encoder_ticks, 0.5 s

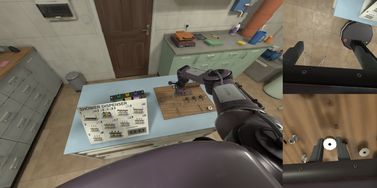R joints 74 42 -116 37 -56 20 27, 541 -490 50, 0 0 -100, 93 -38 0, 25. L joints 17 137 -17 112 -75 43 103, 326 484 457, 0 0 -100, 0 -100 0, 110. Torso joints 908. Base. Head -17 52. Camera 128 -23 752, 59 -18 -79, -30 -95 0
2885,2521,730,2470,1409,2276,2352,25,2238,3607,1850,3318,1191,2537,3219,110,908,0,0,2048,1850,2639

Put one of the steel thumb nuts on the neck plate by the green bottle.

2886,2532,736,2489,1413,2263,2356,0,2240,3607,1848,3319,1191,2536,3218,110,908,-4,-10,2120,1852,2639
